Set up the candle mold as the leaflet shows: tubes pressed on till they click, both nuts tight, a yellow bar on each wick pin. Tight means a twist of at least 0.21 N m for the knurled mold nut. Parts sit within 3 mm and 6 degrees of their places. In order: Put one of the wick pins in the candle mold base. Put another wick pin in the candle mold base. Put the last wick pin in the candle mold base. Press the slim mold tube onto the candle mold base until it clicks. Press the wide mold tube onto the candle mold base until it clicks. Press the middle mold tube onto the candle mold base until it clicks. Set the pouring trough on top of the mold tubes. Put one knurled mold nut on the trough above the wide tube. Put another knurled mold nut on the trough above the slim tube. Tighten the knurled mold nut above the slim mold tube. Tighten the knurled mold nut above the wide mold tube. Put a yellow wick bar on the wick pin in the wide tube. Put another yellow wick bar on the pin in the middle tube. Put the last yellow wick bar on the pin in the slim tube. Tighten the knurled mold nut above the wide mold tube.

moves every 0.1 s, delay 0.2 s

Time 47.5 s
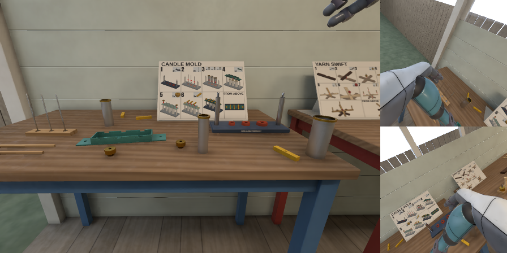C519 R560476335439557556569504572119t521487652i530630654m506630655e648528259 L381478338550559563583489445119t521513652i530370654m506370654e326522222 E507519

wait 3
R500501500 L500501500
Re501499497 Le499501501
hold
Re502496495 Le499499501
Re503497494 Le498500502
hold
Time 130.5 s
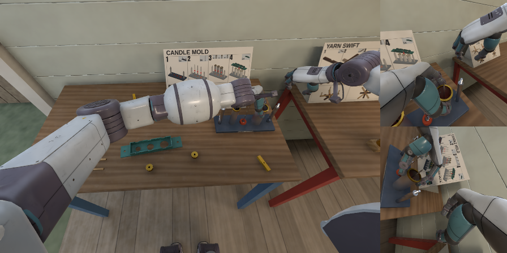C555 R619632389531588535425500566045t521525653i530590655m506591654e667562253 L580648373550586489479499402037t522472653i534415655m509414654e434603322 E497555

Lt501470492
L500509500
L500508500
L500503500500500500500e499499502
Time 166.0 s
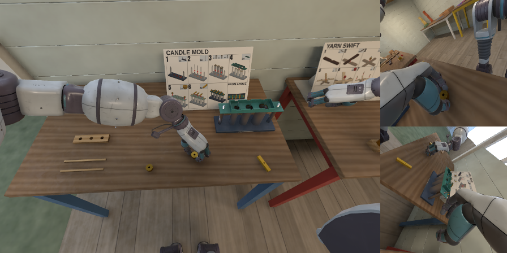C555 R636633367510588546402500520045t521525653i533590655m509590654e671540238 L504670328500600501411500545025t522465653i534419655m509419654e382571316 E497555

L500500500t500496499i500503499
Lt500491498i499506499m500503499
L500499500
L500492500t501491498i499506499m500504499e500492502
L500485500
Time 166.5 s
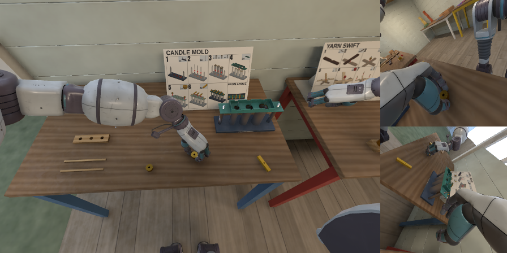C555 R636633367510588546402500520045t521525653i533590655m509590654e671540238 L504670328500600501411500545022t521464653i534421655m509421655e382571316 E497555

L500482500m499505498
L500485499t502490498i499506498
L500490500t502489497i499507498
Lt502488497m500505498
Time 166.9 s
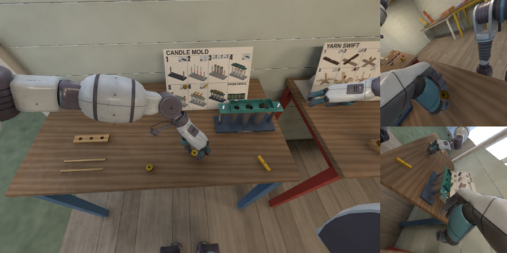C555 R636633367510588546402500520045t521525653i533590655m509590654e671540238 L504665328500600501411500545021t521463653i534422655m509422655e381568316 E497555

hold
hold
L510491500500495500500
L520482499500490500500e508486509
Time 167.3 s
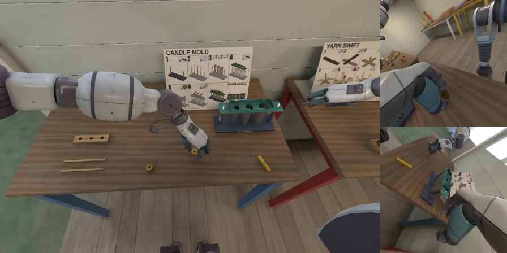C555 R636633367510588546402500520045t521525653i533590655m509590654e671540238 L504662328501600501411500545020t521463653i534422655m509422654e380567316 E497555

L530473498500486500500
L536467497500483500500
L540463497500482500500
L540464498500481500500
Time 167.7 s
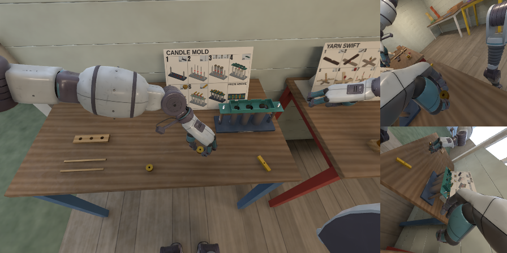C555 R636633367510588546402500520045t521525653i533590655m509590654e672540238 L510657327500600500407500536020t522463653i534422655m509422654e384562319 E497555

L541466499500481500500e526483515
L542469501500481499500e528490515
L543474506500480499500e531499514
L544480509500480499500e535507514
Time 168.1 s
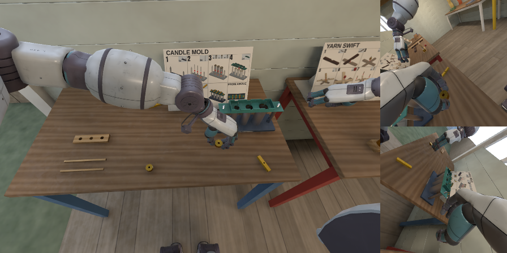C555 R636633367510588546402500520045t521525653i533590655m509590654e671540238 L529640326499600500400499506020t522463653i534422655m509422654e394553327 E497555

L546485514501481500500e540510513
L547491518501481500500e544513512
L548495521501480500500e547514510
L547498524501480500500e548514509
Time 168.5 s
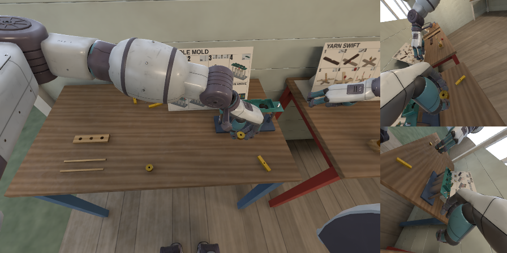C555 R636633367510588546402500520045t521525653i533590655m509590654e671540238 L546631329500600499402499481020t522463653i534422655m509422654e410554333 E497555

L546499527501481500500e548512507
L544499530501481500500e548511505
L541497534502480499500e546507502
L537496537502480499500e544504501
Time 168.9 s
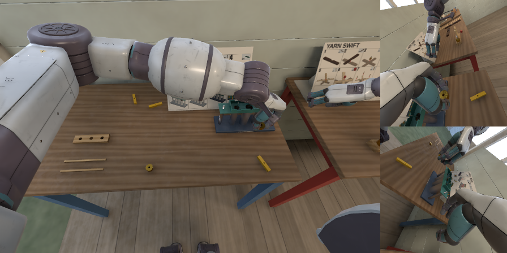C555 R636633367510588546402500520045t521525653i533590655m509590654e671540238 L566629338499600498412498453020t522463653i534422655m509422654e431559337 E497555

L534496540501481500500e543506499
L532496542501481500500e543520495
L530496543501481500500e542518493
L526500540501482500500
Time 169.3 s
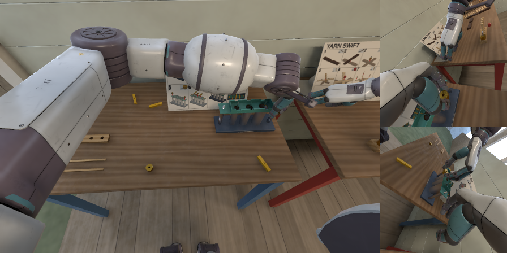C555 R636633367510588546402501520045t521525653i533590655m509590654e671540238 L585627355500600498431498428020t522463653i534422655m509422654e451561338 E497555

L518508528502488500500
L508517514502494500500
L501515505
hold
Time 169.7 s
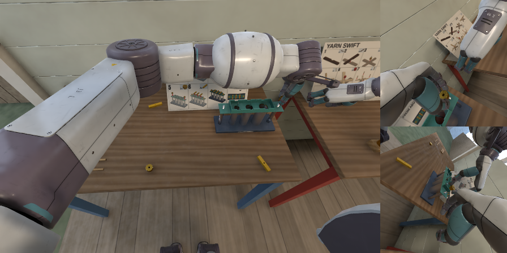C555 R636633367510588546402500520045t521525653i533590655m509590654e671540238 L596627371501600497450498413020t522463653i534422655m509422654e467566335 E497555

hold
hold
L500501500
hold
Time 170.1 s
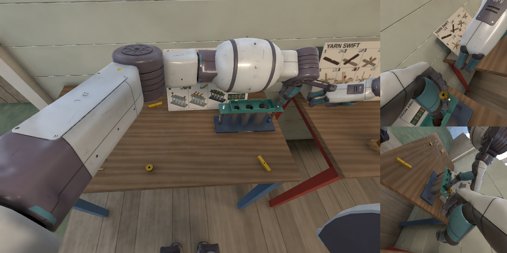C555 R636633367510588546402500520045t521525653i533590655m509590654e671540238 L597631372501600499452499412020t522463653i534422655m509422654e468568334 E497555

L500502501
L499506501
L499510500
L500511500
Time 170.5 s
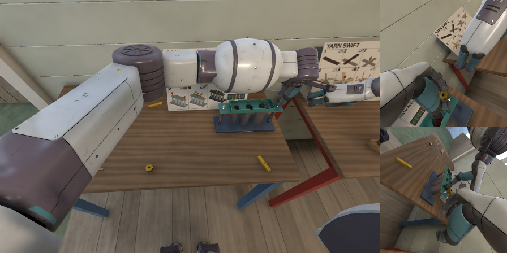C555 R636633367510588546402500520045t521525653i533590655m509590654e671540238 L597632372501600499452499412020t522463653i534422655m509422654e468569334 E497555

L501509500
hold
hold
L500503500
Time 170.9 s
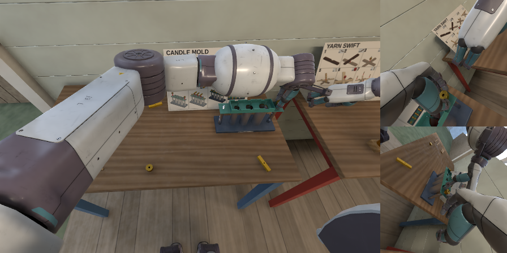C555 R636633367510588546402500520045t521525653i533590655m509590654e671540238 L597635372501600499452499412020t521463653i534422655m509423654e468571333 E497555

hold
L500502500t501494499i499503499m500502500
L500501500t500499500i500500501m500500501
Lt500501500i500499500m500499500
hold
L500501500t500501499i500499499m500499499
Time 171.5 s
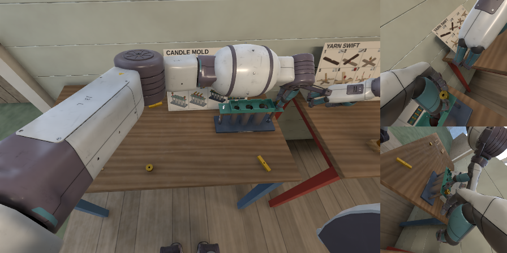C555 R636633367510588546402500520045t521525653i533590655m509590654e671540238 L597635372501600499452499412022t521464654i534422655m509422655e468571333 E497555

Lt500501500i500499500m500498500
Lt500505500i500494500m500495500
Lt500506500i500493500m500493500
Lt500503500m500495500
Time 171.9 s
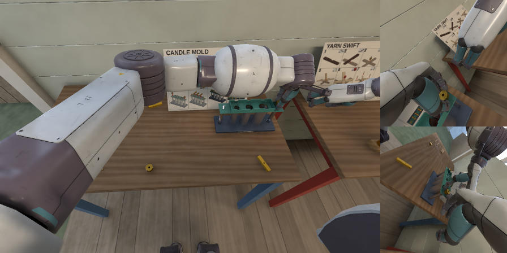C555 R636633367510588546402500520045t521525653i533590655m509590654e671540238 L597636372501600499452499412026t521466653i534420655m509420654e468571333 E497555

Li500498500
hold
hold
L500488500t500503500i500497500m500497501e499490502
L498476498t500505500i500495500m500494501e496484504
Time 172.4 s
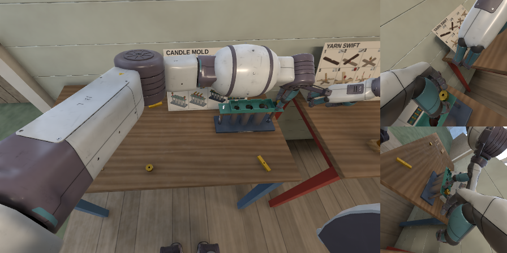C555 R636633367510588546402500520045t521525653i533590655m509590654e671540238 L597636372501600499452499412036t521470653i534414655m509414654e468571333 E497555

L487475488m500495500e484486506
L475485475500501500500
L466495467
L461500464500502501500
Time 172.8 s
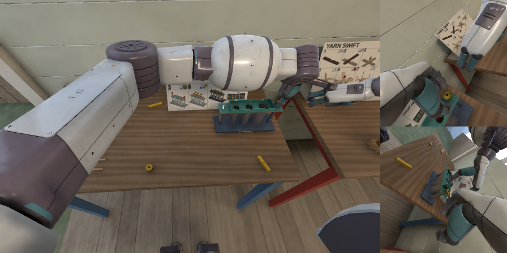C555 R635633367510588546402500520045t521525653i533590655m509590654e671540238 L593628369501600499452500412045t521474653i534409655m509409655e465566335 E497555

L460505462e460503501
L460506462499501501500e461502500
L459506464499501501500e461503498
L458506465499502501500e461505497
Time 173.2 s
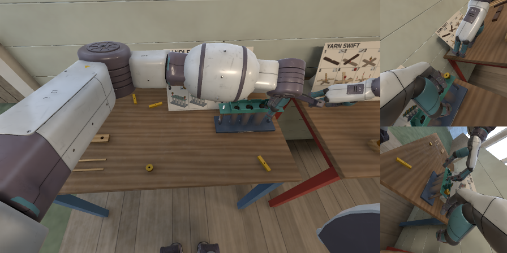C555 R636633367510588546402500520045t521525653i533590655m509590654e672540238 L577627353501600500450501413046t521475653i534409655m509409654e449568336 E497555

L456504467e460503495
L454504469499501501500e458502494
L452502473499501501500e456500492
L451503475498502501500e454500490
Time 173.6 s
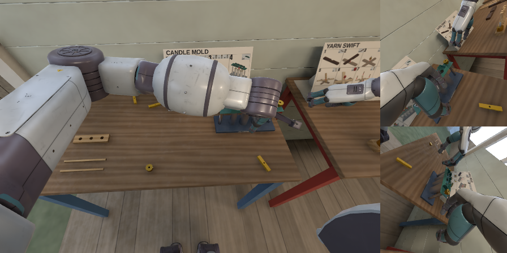C555 R636633367510588546402500520045t521525653i533590655m509590654e671540238 L559629339501600501448501414046t521475653i534409655m509409654e431570335 E497555

L450501477499502501500e452497488
L449500478e451496485
L449500478499501501500e451496482
L449502478499502501500e450496479
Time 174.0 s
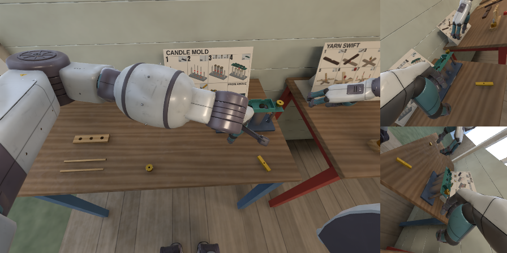C555 R636633367510588546402500520045t521525653i533590655m509590654e671540238 L538630328501600500446501416046t521475653i534409655m509409654e411570330 E497555

L449504480e448496475
L449506482499501501500e447497470
L449511484499501501500e446497465
L449516487499502501500e446498460
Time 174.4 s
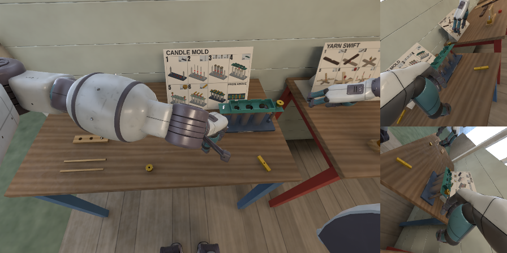C555 R636633367510588546402500520045t521525653i533590655m509590654e671540238 L516630319501600500445501417046t521475653i534409655m509409654e389568321 E497555

L450521490e448499456
L452524494500501500500e451499454
L454527496500501500500e455498452
L455529497e460498451
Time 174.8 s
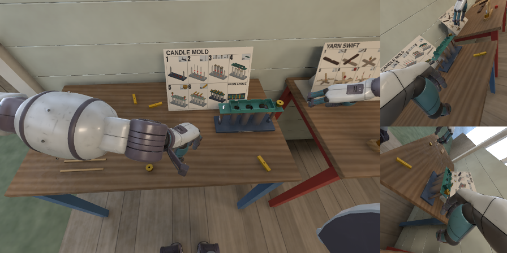C555 R636633367510588546402500520045t521525653i533590655m509590654e671540238 L494638314500600500443500418046t521475653i534409655m509409654e366568304 E497555

L455529498500501500500e464495450
L455530498500502500500
L456530498
L459527499499501500500
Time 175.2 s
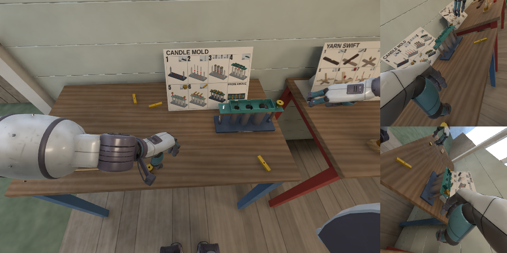C555 R636633367510588546402500520045t521525653i533590655m509590654e671540238 L474651313500600500441500419046t521475653i534409655m509409654e348567283 E497555

L467522499
L476515499500501500500
L488508500
hold
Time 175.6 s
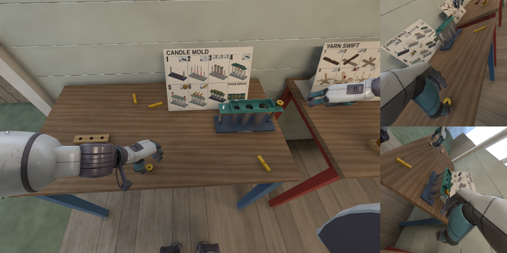C555 R636633367510588546402500520045t521525653i533590655m509590654e672540238 L458661312500600500440500420046t521475653i534409655m509409654e338564265 E497555

L500500500
L500500500
L500501500t500497500i500503500m500501500
L500508500t501498500i500502500e502502505
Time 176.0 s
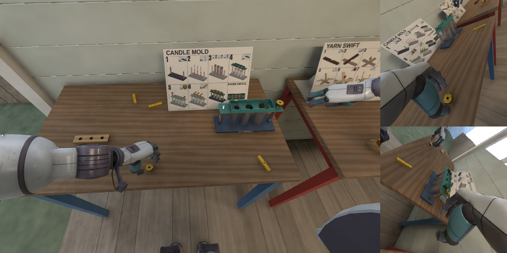C555 R636633367510588546402500520045t521525653i533590655m509590654e671540238 L456663312500600500439500420046t521475653i534409655m509409654e336564261 E497555

L499515500t501495499i500503499m500502499e503505505
L499518500t500499500i500502500m500501500e503508503
L500515500t500501500i500501500m500500501
L501509500t500497500i500502500m500501500
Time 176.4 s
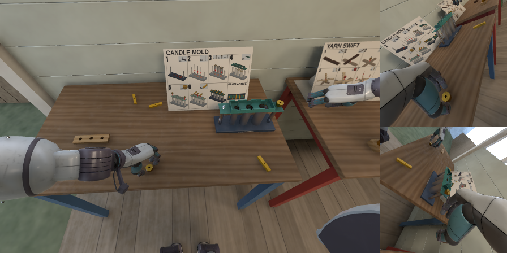C555 R636633366510588546402500520045t521525653i533590655m509590654e671540238 L456666312500600500439500420041t521472653i534411655m509410654e337565262 E497555

Lt501491499i499505499m500504499
L500500500t500499500i500501500m500503500
Li500499500
Lt499502501i500500501
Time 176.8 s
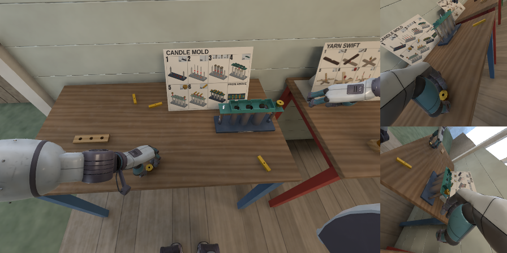C555 R636633367510588546402500520045t521525653i533590655m509590654e671540238 L456670312500600500439500420032t522467653i533415654m509412654e338567263 E497555

Lt500497500i500504500m500503500
L500499500i500505500m500505500
Lt500495500i500506500m500505500
Li500505500m500505500
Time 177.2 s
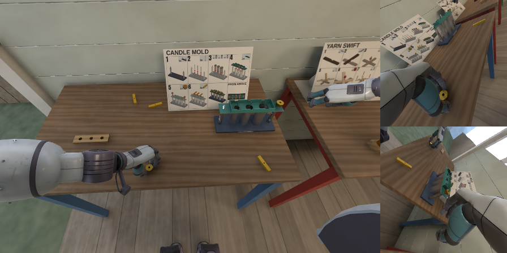C555 R636633367510588546402500520045t521525653i533590655m509590654e671540238 L456670312500600500439500420031t522468653i533417655m509415654e338567263 E497555

Lt500497500i500506500m500505500
Lt500501500i500501500m500505500
Lm500505500
Lt500499500i500503499m500501500
